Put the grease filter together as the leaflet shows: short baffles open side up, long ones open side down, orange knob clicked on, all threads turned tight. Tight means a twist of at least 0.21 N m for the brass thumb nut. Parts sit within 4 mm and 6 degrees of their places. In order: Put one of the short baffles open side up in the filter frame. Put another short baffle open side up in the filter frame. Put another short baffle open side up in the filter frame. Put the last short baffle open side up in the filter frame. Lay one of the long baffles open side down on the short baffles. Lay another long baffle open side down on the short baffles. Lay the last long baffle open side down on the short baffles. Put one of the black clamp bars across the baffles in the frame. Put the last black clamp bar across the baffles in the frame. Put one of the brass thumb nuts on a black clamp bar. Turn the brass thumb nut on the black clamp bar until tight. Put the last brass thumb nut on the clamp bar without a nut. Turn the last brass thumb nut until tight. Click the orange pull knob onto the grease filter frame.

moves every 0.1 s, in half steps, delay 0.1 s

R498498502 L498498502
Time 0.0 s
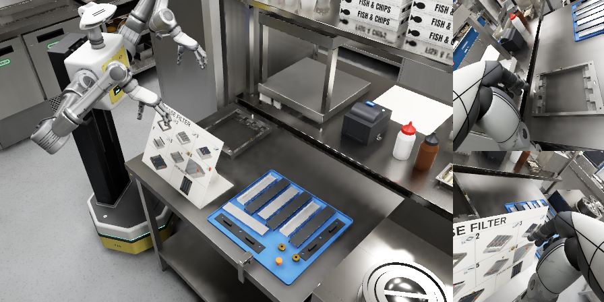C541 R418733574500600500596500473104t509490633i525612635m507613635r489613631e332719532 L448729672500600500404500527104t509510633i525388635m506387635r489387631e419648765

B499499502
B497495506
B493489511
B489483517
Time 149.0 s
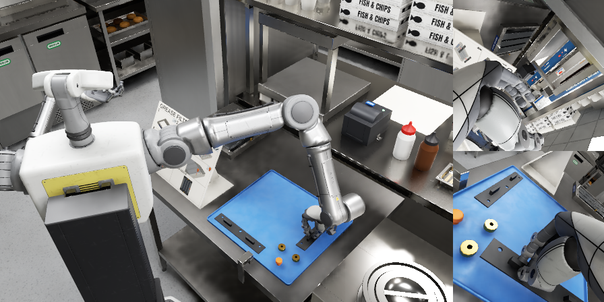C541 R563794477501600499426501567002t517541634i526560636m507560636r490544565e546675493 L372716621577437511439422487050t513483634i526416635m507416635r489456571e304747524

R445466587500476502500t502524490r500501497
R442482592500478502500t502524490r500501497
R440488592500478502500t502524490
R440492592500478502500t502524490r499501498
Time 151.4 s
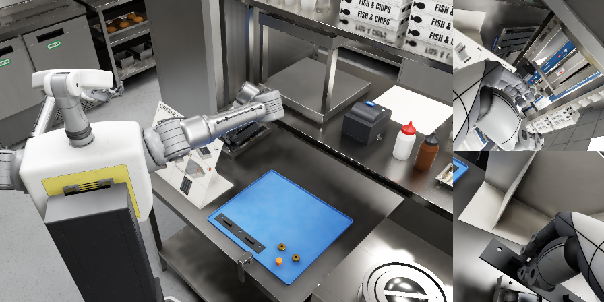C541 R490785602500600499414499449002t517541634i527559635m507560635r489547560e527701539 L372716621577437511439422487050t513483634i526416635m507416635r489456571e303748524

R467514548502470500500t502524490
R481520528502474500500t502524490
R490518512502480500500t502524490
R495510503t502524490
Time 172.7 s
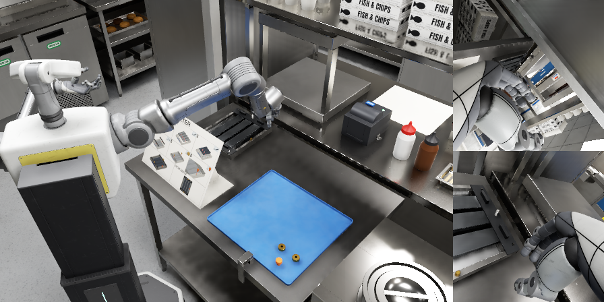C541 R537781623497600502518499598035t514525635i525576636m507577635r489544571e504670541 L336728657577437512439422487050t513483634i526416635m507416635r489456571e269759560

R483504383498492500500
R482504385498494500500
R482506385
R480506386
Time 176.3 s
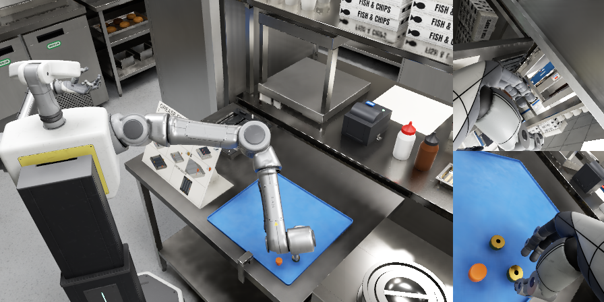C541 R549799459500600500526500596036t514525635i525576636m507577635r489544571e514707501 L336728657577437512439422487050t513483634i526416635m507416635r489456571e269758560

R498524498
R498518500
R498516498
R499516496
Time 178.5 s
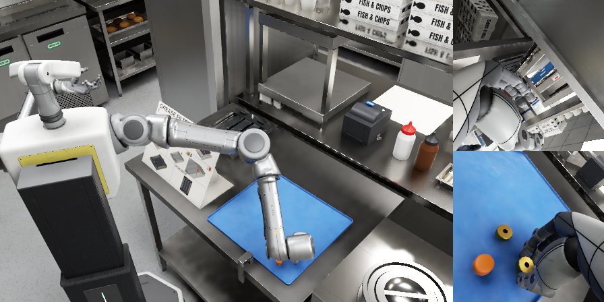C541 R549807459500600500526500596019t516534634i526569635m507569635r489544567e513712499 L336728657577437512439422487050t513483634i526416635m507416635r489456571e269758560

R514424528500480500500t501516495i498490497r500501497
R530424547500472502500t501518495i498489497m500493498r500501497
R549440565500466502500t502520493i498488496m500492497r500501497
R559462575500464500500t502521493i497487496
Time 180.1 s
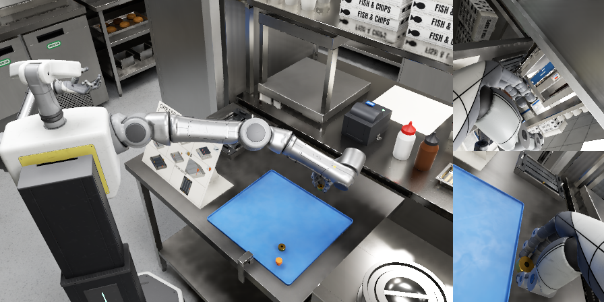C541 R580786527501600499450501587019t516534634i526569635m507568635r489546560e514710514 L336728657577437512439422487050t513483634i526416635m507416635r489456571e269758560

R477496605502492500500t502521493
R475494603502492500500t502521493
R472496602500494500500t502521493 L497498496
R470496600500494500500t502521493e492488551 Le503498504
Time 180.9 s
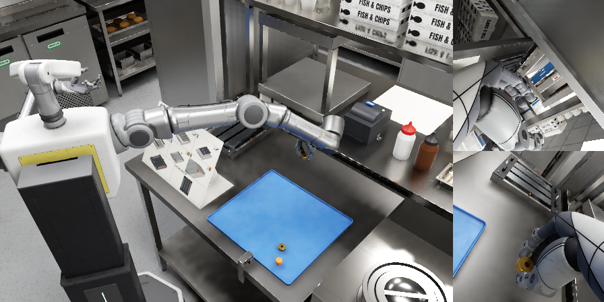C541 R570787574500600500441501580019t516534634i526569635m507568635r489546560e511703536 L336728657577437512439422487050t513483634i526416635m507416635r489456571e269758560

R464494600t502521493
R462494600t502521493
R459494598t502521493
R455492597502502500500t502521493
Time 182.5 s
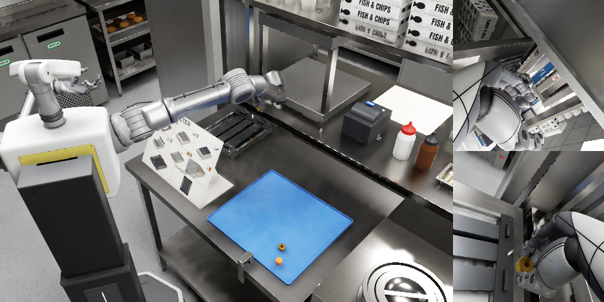C541 R526781657501600500467500594019t516534634i526569636m507568635r489546560e501695564 L336728657577437512439422487050t513483634i526416635m507416635r489456571e269759560

R472518543500492500500t501517495i498488496m500494498
R488520523500486500500t502519494i498487496m500493497
R497512507502490500500t502521493i497486495m499492497
Rt502521493
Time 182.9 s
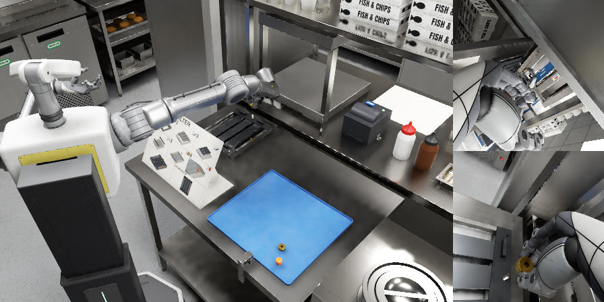C541 R520785668501600500463501593019t516534634i526569636m507568635r489546560e495703573 L336728657577437512439422487050t513483634i526416635m507416635r489456571e269759559

Rt502521493
Rt502521493
Rt502521493
Rt502521493
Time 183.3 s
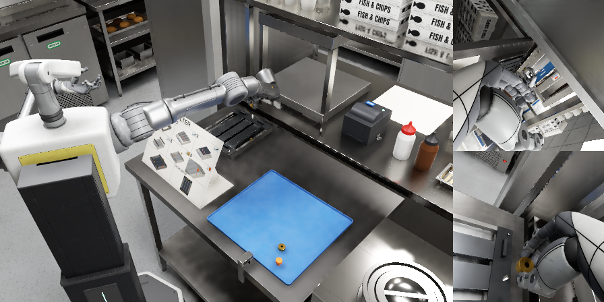C541 R520786668501600500462500592019t516534634i525569635m506568635r489546560e495704573 L336728657577437512439422487050t513483634i526416635m507416635r489456571e269759559

Rt501521493
R497496495t501521493
Rt501521493
R497494495t501521493
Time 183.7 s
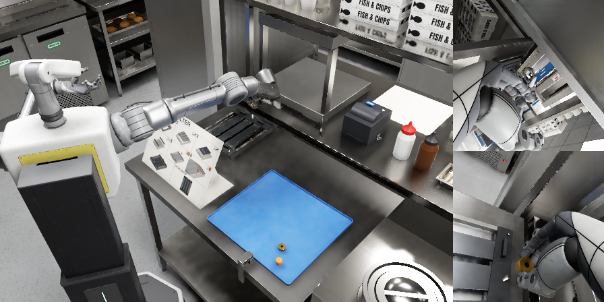C541 R520786668501600500462500592019t516534634i525569635m506568635r489546560e495704573 L336728657577437512439422487050t513483634i526416635m507416635r489456571e269759559

Rt501521493m501493497
Rt501521493
Rt501521493e491498514
R497496496t501521493
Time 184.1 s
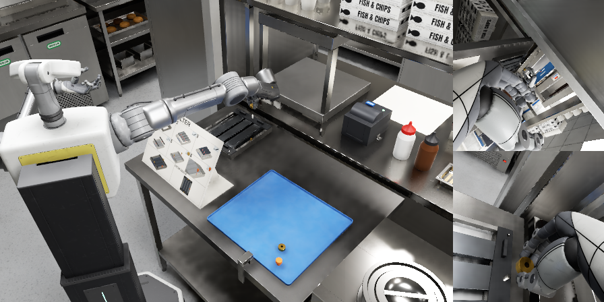C541 R520786668501600500462500592019t516534634i525569635m507568635r489546560e495703573 L336728657577437512439422487050t513483634i526416635m507416635r489456571e269759559

Rt501521493e486492519 Le503496505
Rt501521493e486488521
Rt501521493e486490519
Rt501521493e484496522
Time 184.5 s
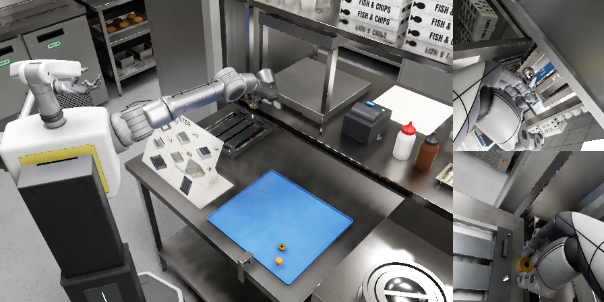C541 R520786668500600500462500592019t516534634i525569635m507568635r489546560e494700576 L336728657577437512439422487050t513483634i526416635m507416635r489456571e268759560

Rt501521493
Rt501521493
Rt500521493
Rt500521493
Rt500521493
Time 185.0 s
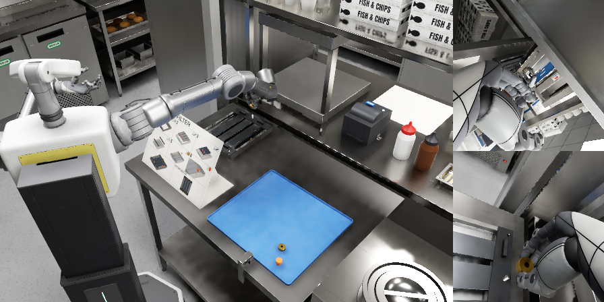C541 R520786668501600500462500592019t516534634i525569635m507568635r489546560e493698577 L336728657577437512439422487050t513483634i526416635m507416635r489456571e269758559

R497498496t500521493
R497512495t500521493
R496526493498500500500t500521493
R498534492t500521493
R499532494t500521493e495550505
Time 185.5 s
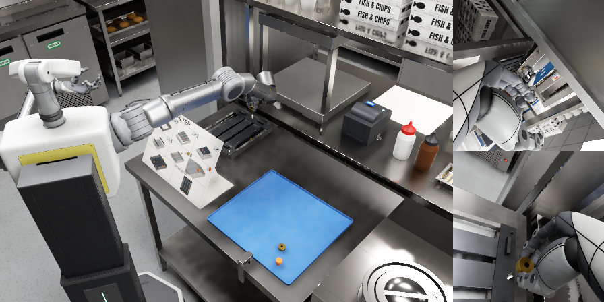C541 R520790667500600499462501592019t516534634i525569635m507568635r489546560e492701577 L336728657577437512439422487050t513483634i526416635m507416635r489456571e269758559

R497524495t500521493
R499514494t500518494i499488496m500495498
R497508496t499514496i499490497m500497499
R495508497t499514496
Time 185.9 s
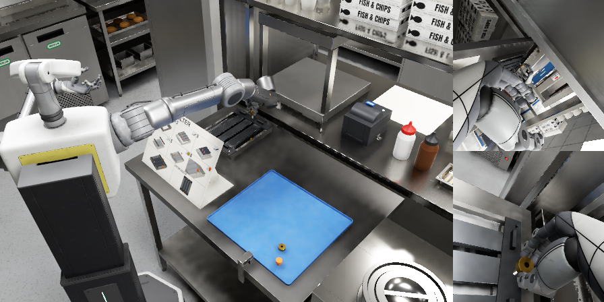C541 R520795667500600499462501592019t516534634i526569635m507568635r489546560e492707577 L336728657577437512439422487050t513483634i526416635m507416635r489456571e269759559

Rt499514496
R497500496t499515496
Rt499515496
Rt499515496
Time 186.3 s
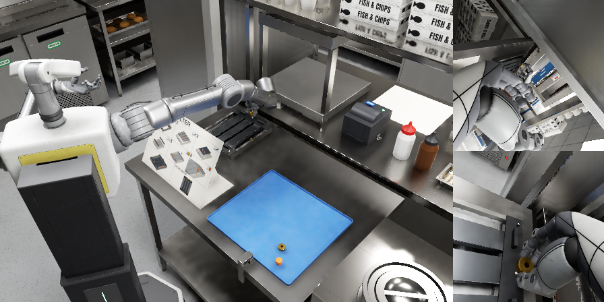C541 R520797667500600499462501592019t516533634i526569635m507568635r489546560e491709578 L336728657577437512439422487050t513483634i526416635m507416635r489456571e269759559

Rt499515496
Rt499515496
R497494495t499515496
Rt499515496
Rt499515496
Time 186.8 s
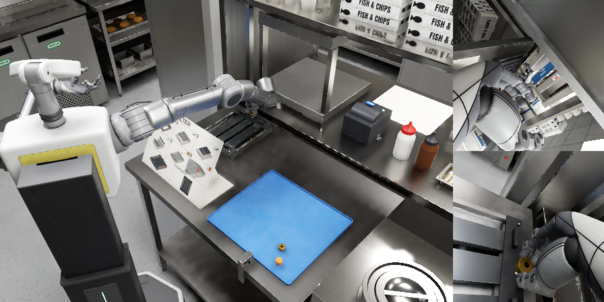C541 R520797667500600499462501592019t516533634i526569635m507568635r489546560e492708578 L336728657577437512439422487050t513483634i526416635m507416635r489456571e269759559

Rt499515496
R497496496t499515495
Rt499515495
R497498496t499515495
R497504496t499515496
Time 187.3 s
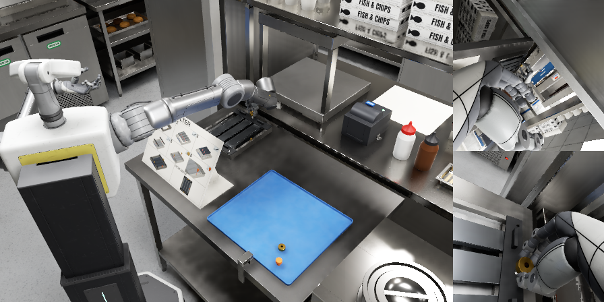C541 R520797667500600499462501592019t516533634i526569635m507568635r489546560e492708578 L336728657577437512439422487050t513483634i526416635m507416635r489456571e269759559

R497508496t499515496
R497508496t499515496
R497504496t500515496
Rt500515495
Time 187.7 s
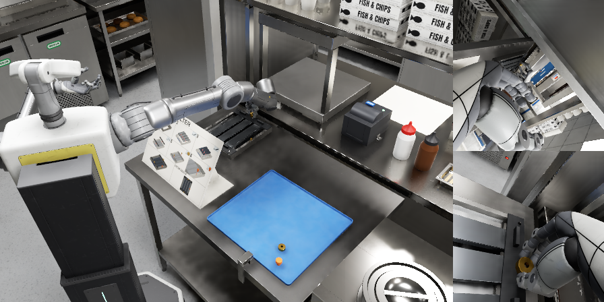C541 R520799667500600499462501592019t516533634i526569635m507568635r489546560e491711578 L336728657577437512439422487050t513483634i526416635m507416635r489456571e269759559

Rt500517495i498490497
Rt500515495
Rt500516495
R497496496500502500500t500519494i497488496m500495498
R495496497500506500500t500521493i497487496m500494498
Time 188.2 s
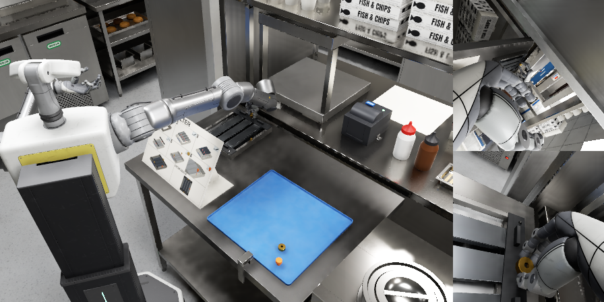C541 R520799667500600499462501592019t516533634i526569635m507568635r489546560e491711578 L336728657577437512439422487050t513483634i526416635m507416635r489456571e269759559

R497496496502514500500t500520493
R497496496502522500500t500518494i498489496m500496498
R497496496500542500500t500520493i498488496m500495498
R497496496500572500500t499514496i498491497m500498499
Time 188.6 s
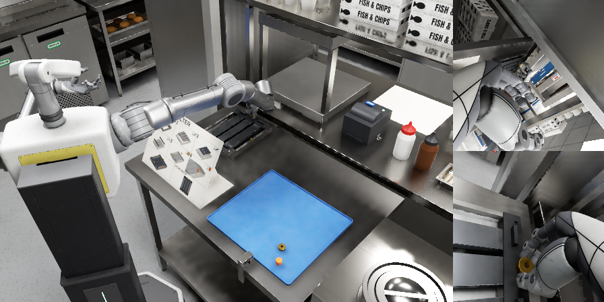C541 R520799667500600500475500597019t516533634i526568635m507568634r489546560e493707576 L336728657577437512439422487050t513483634i526416635m507416635r489456571e269759559

R495496495500592500500t500516495i498491497
R493496497500596500500t500518495i498490497m500497499
R496496499502598498500t500520494i498488496m500495498e467456538
R496494499502598498500t500519494m500494498e471484537
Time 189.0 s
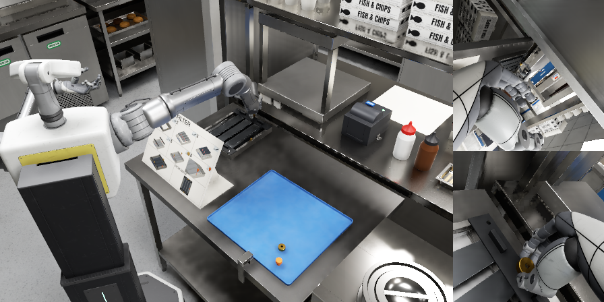C541 R519799667499600500540500592019t516533634i526568635m507568635r489546560e493694576 L336727657577437512439422486050t513483634i526416635m507416635r489456571e269759559

R497496495498598498500t500519493m500495498e473512536
R497496495498598498500t500519494
R497496495498598498500t500519494
R497496496498598498500t500518494
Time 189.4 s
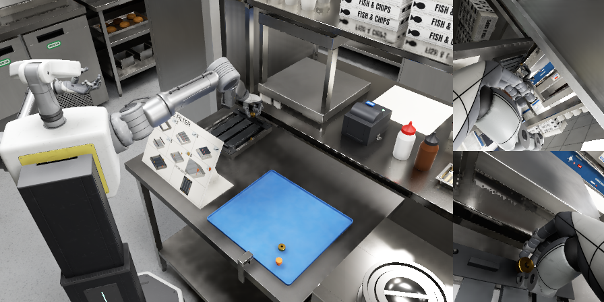C541 R519799667499600501591500541019t516534634i526569635m507568635r489546560e488693582 L336728657577437512439422487050t513483634i526416635m507416635r489456571e269759559

R497496496497596496500t500518494
R497496496497592496500t500518494
R497496496500576498500t500519494
R495496495500542500500t500519494
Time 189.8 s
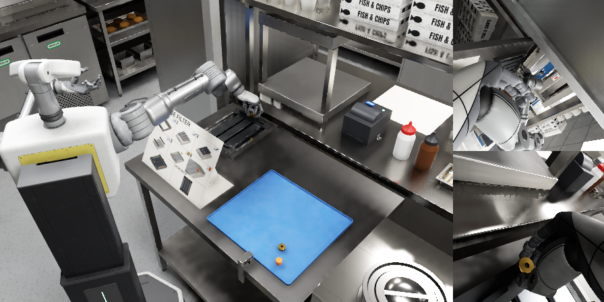C541 R519799667500600500596500473019t516533634i526568635m507568635r489546560e475703595 L336728657577437512439422487050t513483634i526416635m507416635r489456571e269759559

Rt500519494
R497496495500502498500t500518494
Rt500518494
Rt500518494
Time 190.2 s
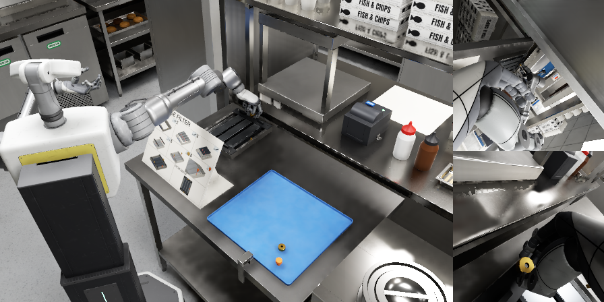C541 R519799667500600500592500462019t516534634i526569635m507568635r489546560e469709599 L336728657577437512439422487050t513483634i526416635m507416635r489456571e268759559

Rt500512497i498492498m500496499
R497496495500498500500t500503500i500498500m500499500
R497490495500492500500t500499500i500501500m500501500
R497476495500480500500e513464495
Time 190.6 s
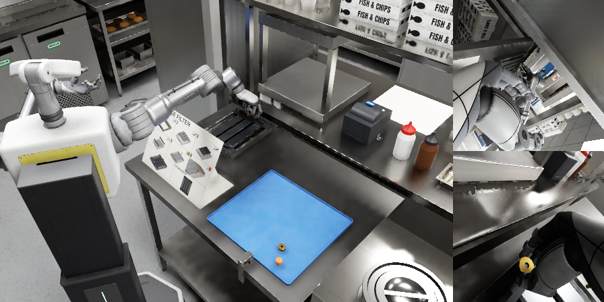C541 R519799667500600500593499463021t516533634i526570636m507569635r489546560e469709599 L336728657577437512439422487050t513483634i526416635m507416635r489456571e268759559

R499468496500462500500t500499499i499500499m500501499e531444481
R499474496500436500500t500499500i500500499
R499490496500414502500t499495500i500504500m500504500r500499503
R499498496500402502500t499494500i500505500m500506500r500498506
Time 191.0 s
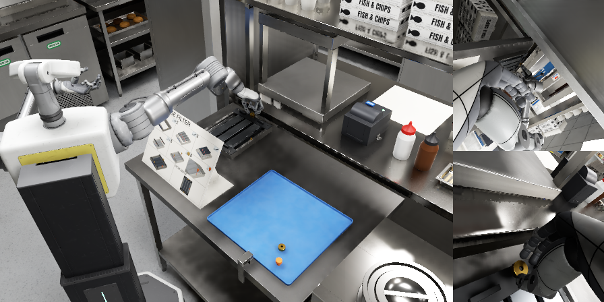C541 R519795667501600499600499499023t515531634i526571635m507570634r489546560e477697593 L336728657577437511439422487050t513483634i526416635m507416635r489456571e268759559

R497500496501400504500t499495500i500504500m500505501r500497507
R497498496503400504500r500498507
R499496496502402502500
R499496496502402502500t500499500r500500503
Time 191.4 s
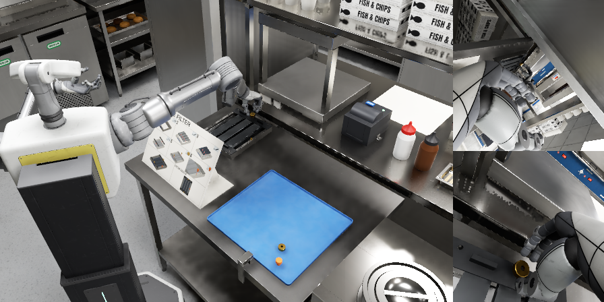C541 R519795667501600499575500567034t515526634i526575635m507576635r489543569e490691579 L336728657577437512439422487050t513483634i526416635m507416635r489456571e269759560

R500498498502402502500
R500498498502402502500
R500494500502400502500r500500501e477524536
R499490504502400502500e485570528
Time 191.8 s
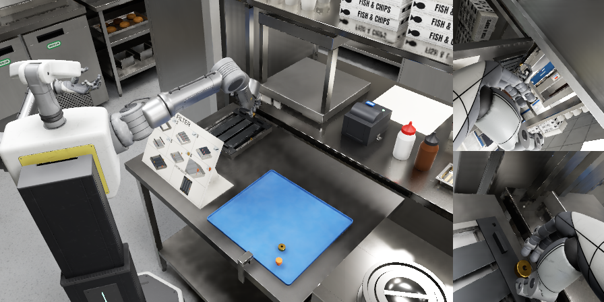C541 R518795668501600500511500599035t514525634i526576635m507576635r489543571e493690576 L336728657577437512439422487050t513483634i526416635m507416635r489456571e269759560

R500500492498414502500e487598523
R502500489498452502500
R498498492
hold
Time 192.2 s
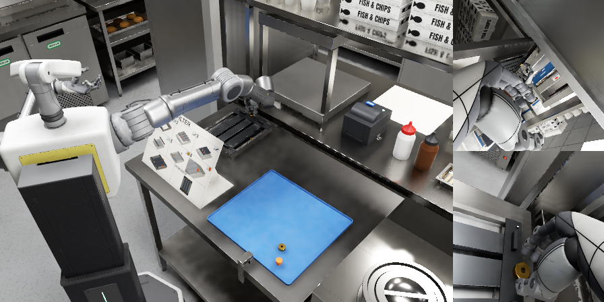C541 R519795667500600500462501593035t514525634i526576635m507576635r489543571e491703580 L336728657577438512439422487050t513483634i526416635m507416635r489456571e269759559

R497494495500498500500
R497496496
hold
R500502498t500502500i499499500m500498500
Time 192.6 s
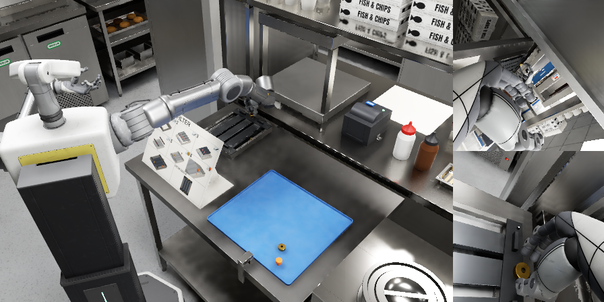C541 R519795667500600499461501592035t514525634i526576635m507576635r489543571e490703580 L336728657577437512439422487050t513483634i526416635m507416635r489456571e268759559

R500514500502502502500t501505500i500495500m500494500
R498522500t501508500i500492500m500491500e492546502
R500518498500502500500t502510500i500490500m500489500e494542499
R499510496500504500500t500501500i500497501m500500499e496526499
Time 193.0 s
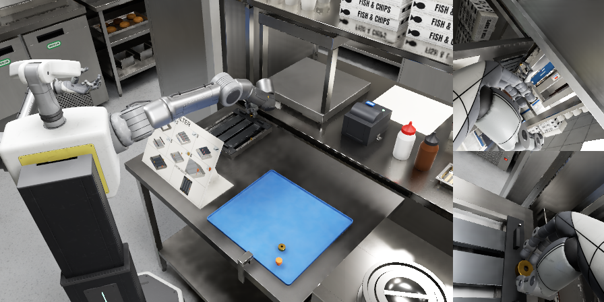C541 R519799668500600500462500593023t515530634i526569635m507569635r489543571e490708580 L336728657577437512439422487050t513483634i526416635m507416635r489456571e269759559

R497502496500504500500t500505498i499501499m500500498r500500499e496514499
R497500496500508500500t501513495i499498498m500497497r500500497e500506498
R497498496500518500500t501518494i499495497m500493497
R495496497502534500500t500511497i499497499m500496499r500500497
